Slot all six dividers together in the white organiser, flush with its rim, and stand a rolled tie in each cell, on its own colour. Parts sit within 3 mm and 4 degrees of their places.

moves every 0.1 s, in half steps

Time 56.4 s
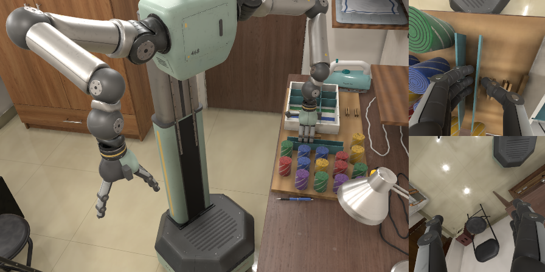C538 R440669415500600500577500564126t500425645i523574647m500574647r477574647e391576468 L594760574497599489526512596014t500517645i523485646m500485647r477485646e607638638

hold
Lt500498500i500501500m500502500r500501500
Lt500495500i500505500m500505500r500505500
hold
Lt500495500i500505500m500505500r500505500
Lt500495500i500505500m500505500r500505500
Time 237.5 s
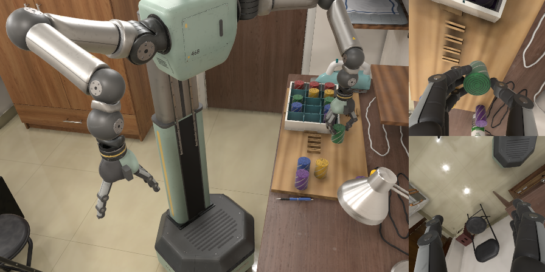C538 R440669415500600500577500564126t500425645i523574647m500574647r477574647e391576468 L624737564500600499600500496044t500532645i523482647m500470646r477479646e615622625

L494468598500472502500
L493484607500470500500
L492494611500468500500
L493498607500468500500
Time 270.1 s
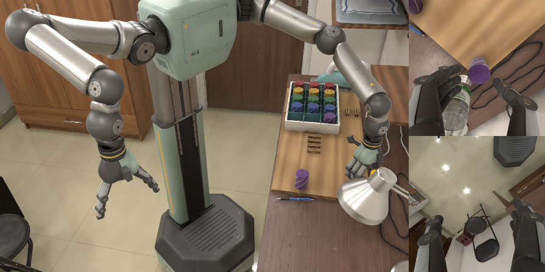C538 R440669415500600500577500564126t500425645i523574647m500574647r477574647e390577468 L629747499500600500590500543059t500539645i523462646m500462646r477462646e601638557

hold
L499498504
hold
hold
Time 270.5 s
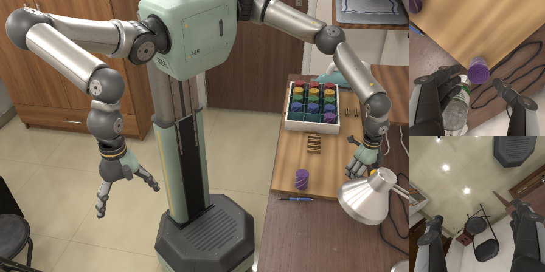C538 R440669415500600500577500564126t500425645i523574647m500574647r477574647e391577468 L629747499500600500590500543059t500539645i523462646m500462646r477462646e601638558

hold
hold
L501498506
L501498508
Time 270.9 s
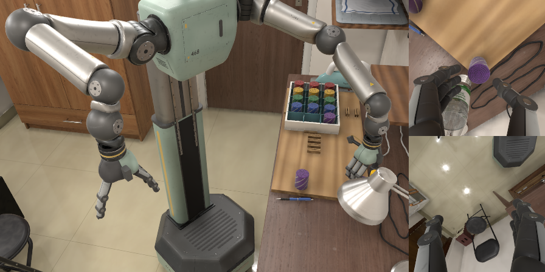C538 R440669415500600500577500564126t500425645i523574647m500574647r477574647e391577468 L629747499500600500590500543059t500539645i523462646m500462646r477462646e601638558

hold
hold
hold
L499512506498502500500
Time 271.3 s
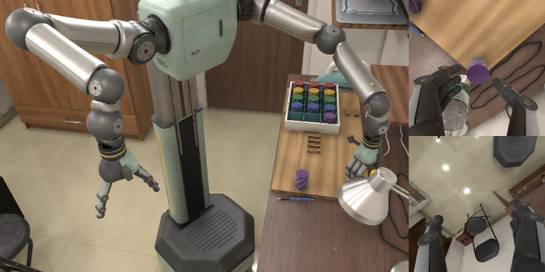C538 R440669415500600500577500564126t500425645i523574647m500574647r477574647e391577468 L630747499500600500590500543059t500539645i523462646m500462646r477462646e601638558

L501526508
L501534508
L501530504
L501518504
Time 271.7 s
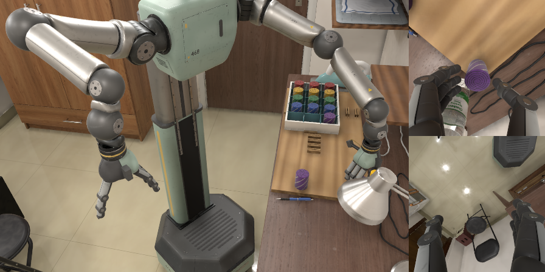C538 R440669415500600500577500564126t500425645i523574647m500574647r477574647e391577468 L630754500500600499591500542059t500539645i523462646m500462646r477462646e598643556

L499506504
L499500504
hold
Lt500498500i500501500m500501500r500501500
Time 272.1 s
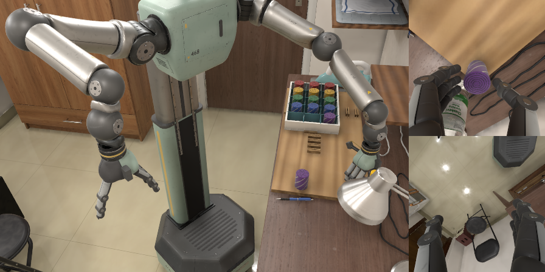C538 R440669415500600500577500564126t500425645i523574647m500574647r477574647e391577468 L630755500500600499591500542059t500539645i523462646m500462646r477462646e598643556

Lt500495500i500505500m500505500r500505500
hold
Lt500495500m500505500r500505500
Lt500495500i500504500m500504500r500505500
Lt500495500i500504500m500504500r500505500
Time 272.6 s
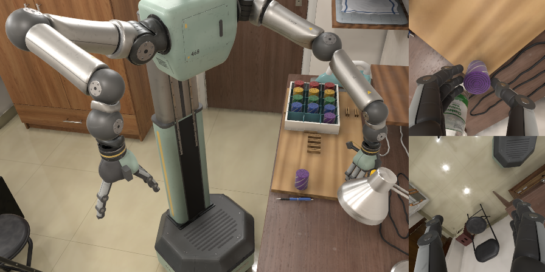C538 R440669415500600500577500564126t500425645i523574647m500574647r477574647e391577468 L630755500500600499591500542049t500534645i523467646m500468646r477468646e598643556

Li500504500m500504500r500505500
Lt500501500i500504500m500499500r500505500
Li500504500r500505500
Li500504500r500504500
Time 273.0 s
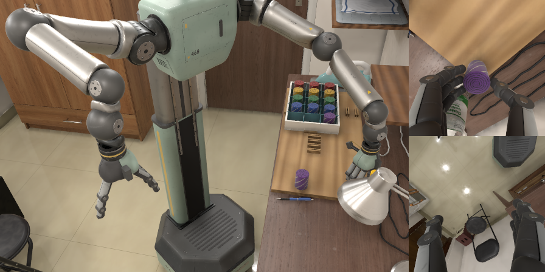C538 R440669415500600500577500564126t500425645i523574647m500574647r477574647e391577468 L630755500500600499591500542048t500534645i523472646m500467646r477474646e598643556

Li500504500r500504500
Li500504500r500504500
Li500504500r500504500
Li500504500r500504500
Li500504500r500505500
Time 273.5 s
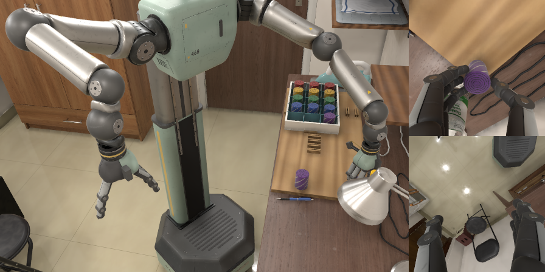C538 R440669415500600500577500564126t500425645i523574647m500574647r477574647e391577468 L630755500500600499591500542049t500534645i523478646m500467646r477479647e598643556

Lr500499500
Li500504500
hold
Lt500497500i500501500m500501500r500502500
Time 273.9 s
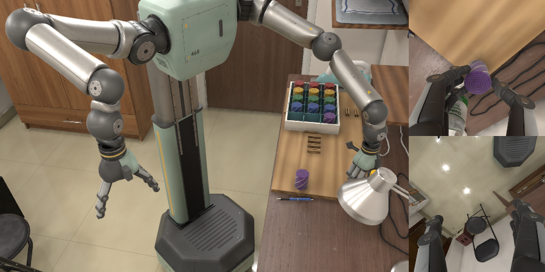C538 R440669415500600500577500564126t500425645i523574647m500574647r477574647e391577468 L630755500500600499591500542049t500534645i523480646m500467646r477479647e598643556

Lt500491499i500502499m500504500r500506499
Lt500484497i500505498m500508499r500509498
Lt500484496i500508498m500508499
L499494504t500486497r500509498
L499478504t500489497i500507498m500506499r500508498
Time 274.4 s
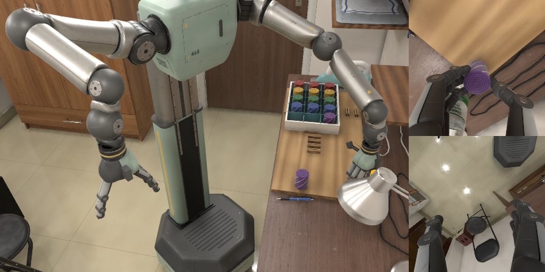C538 R440669415500600500577500564126t500425645i523574647m500574647r477574647e391577468 L630754500500600499591500542045t500532645i523480646m500469646r477480647e598643556

L499458504t500489498
L496430515
L493414532e549438549
L490428562t500487497i500507498r500508498
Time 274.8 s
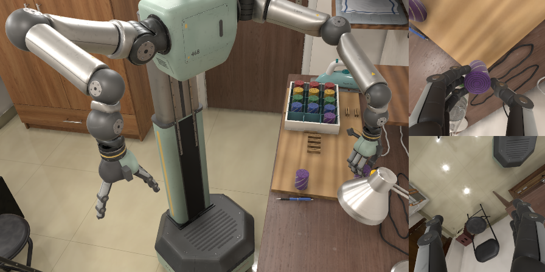C538 R440669415500600500577500564126t500425645i523574647m500574647r477574647e391577468 L629739504501600499591500542045t500532645i523480646m500470646r477480647e606633565

L482454590t500485496i500508498m500507499r500509497
L481476605t500483496i500509498m500508499r500510497
L481488605
L481496605t500484496
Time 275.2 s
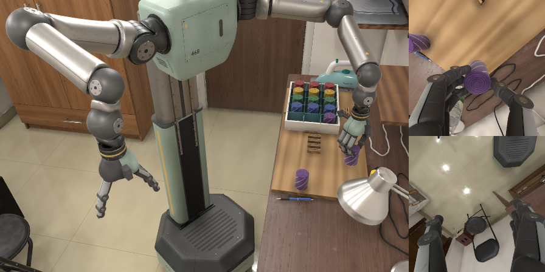C538 R440669416500600500577500564126t500425645i523574647m500574647r477574647e391577468 L625735526501600499591500542044t500532645i523481647m500470647r477480647e615627589

L479500605
L479500605
L479500607t500489498i500506498m500505499r500507498e499488593
L479500607e494486588
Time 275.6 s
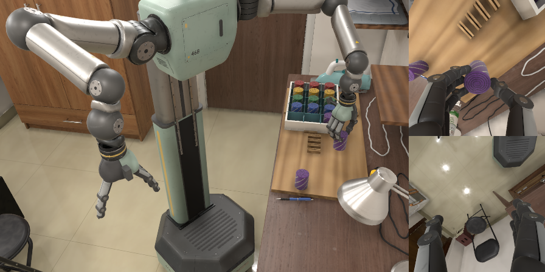C538 R440669415500600500577500564126t500425645i523574647m500574647r477574647e391576468 L621735549500600499591500542045t500532645i523481647m500470647r477480647e617625611

L479498607
L481498606
L479500605
L479500605t500487497
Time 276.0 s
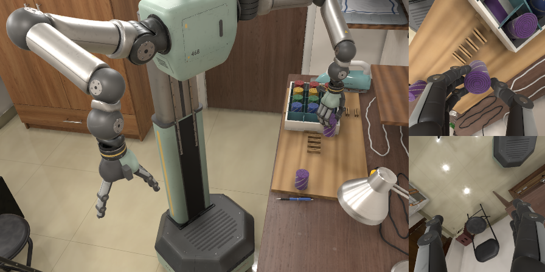C538 R440669416500600500577500564126t500425645i523574647m500574647r477574647e391577468 L616735572500600499591500542045t500533645i523481647m500470647r477480647e612623633

L481498606502500500500t500486497i500507498m500506499r500508498
L479500607t500488497m500505499r500507498
L479500605i500506498
L479504605
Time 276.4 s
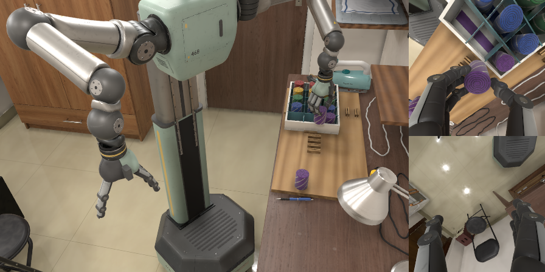C538 R440669416500600500577500564126t500425645i523574647m500574647r477574647e391577468 L612735595500600500591500542045t500532645i523481647m500470647r477480647e602621653

L482510598
L486516573
L491518546
L496512523
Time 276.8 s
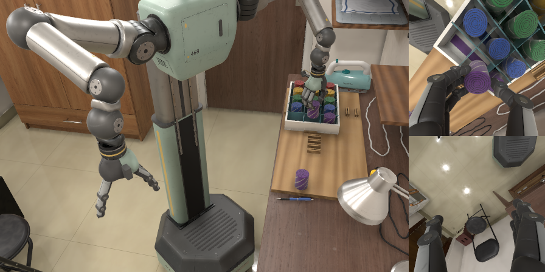C538 R440669416500600500577500564126t500425645i523574647m500574647r477574647e391577468 L609739609500600500591500542045t500532645i523481647m500470647r477480647e594618663

L499504506
hold
hold
hold
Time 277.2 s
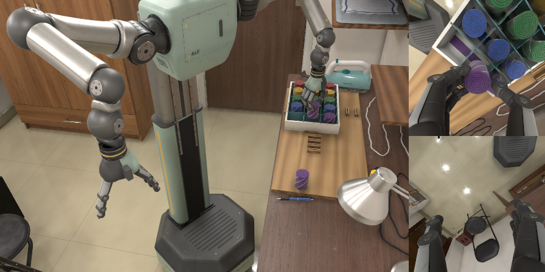C538 R440669415500600500577500564126t500425645i523574647m500574647r477574647e391577468 L609739609500600500591500542045t500532645i523481647m500470647r477480647e594618664

hold
hold
L498498498
hold
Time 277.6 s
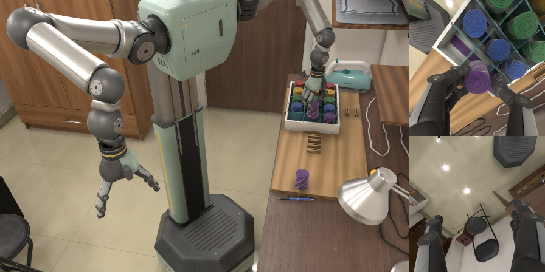C538 R440669416500600500577500564126t500425645i523574647m500574647r477574647e391577468 L609739609500600500591500543045t500532645i523481647m500470647r477480647e594618664

hold
L500500500
hold
L498502502
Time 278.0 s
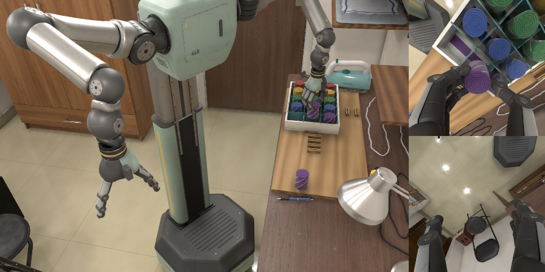C538 R440669416500600500577500564126t500425645i523574647m500574647r477574647e391577468 L609739609500600500590500543045t500532645i523481647m500470647r477480647e594618663

L498514502
L498532502
L498550502
L500558502i500507498
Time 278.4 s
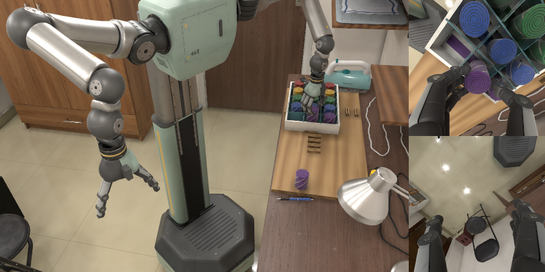C538 R440669416500600500577500564126t500425645i523574647m500574647r477574647e391577468 L609748609500600500590500543045t500532645i523481647m500470647r477480647e597620660

L498548502t500486497m500506499r500508498
L498530502t500484496i500509497m500507498r500509497
L498514502m500508498
L498504502t500490498i500506498m500505499r500506498
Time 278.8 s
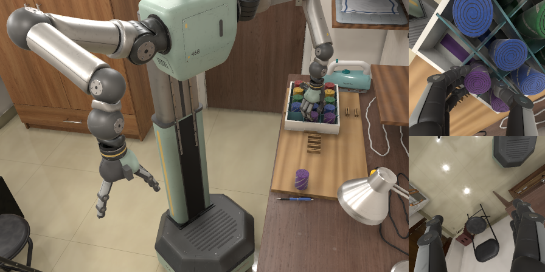C538 R440669415500600500577500564126t500425645i523574647m500574647r477574647e391577468 L609754609500600500590500543044t500532645i523481646m500470646r477481647e600622655

Lt500496500i500502500m500501500r500502500
L498500500t500501500i500499500m500499500r500499500
hold
Li500499500m500499500r500499500
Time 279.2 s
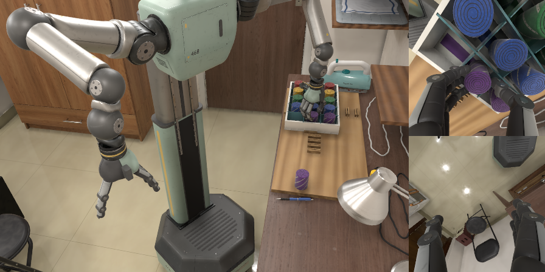C538 R440669415500600500577500564126t500425645i523574647m500574647r477574647e391577468 L609754609500600500590500543048t500535645i523480646m500469646r477479647e600622655

Lt500500499i500498500m500498500r500498500
Lt500502500i500496500m500496500r500496500
Lt500507500i500490500m500493500r500490500
Lt500509500i500485500r500486500
Lt500506500i500487500r500488500
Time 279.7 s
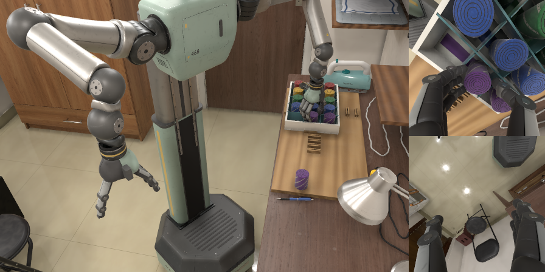C538 R440669416500600500577500564126t500425645i523574647m500574647r477574647e391577468 L609754609500600500590500543058t500539645i523471647m500464647r477471647e600622655

Lt500502500i500492500m500499500
Lt500498500i500497500m500501500
L498496502t500499500i500497500m500499500r500497500
L498480500t500498500i500498500
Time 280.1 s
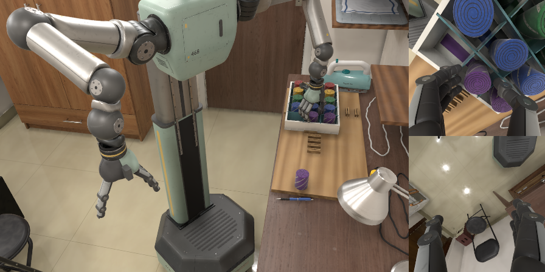C538 R440669415500600500577500564126t500425645i523574647m500574647r477574647e391577468 L609754609500600500590500543060t500541645i523464647m500463646r477464647e600622655

L497462492t500499500m500499500
L485460460500504500500
L471468424500508500500
L468482402500512500500
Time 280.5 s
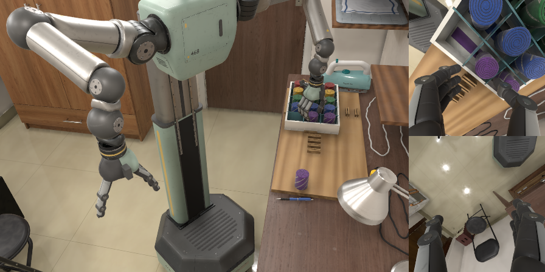C538 R440668416500600499577500564126t500425645i523574647m500574647r477574647e391577468 L606746600500600499592500540060t500540645i523462647m500462646r477462647e601622654

L465494396500512500500
L465500396500510500500e548524407
L463500397500510500500
L465500398500510500500
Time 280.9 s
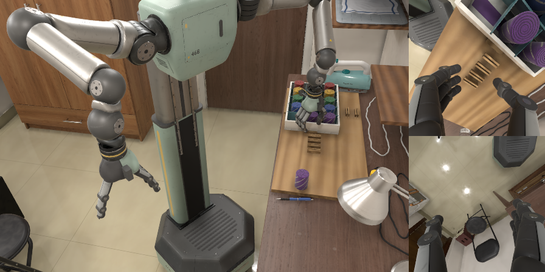C538 R440669415500600500577500564126t500425645i523574647m500574647r477574647e391577468 L599746577500600500595500532060t500540645i523462647m500462646r477462647e611627636

L461502399500512500500
L463502401500512500500
L465502398500510500500
L465500398498510500500
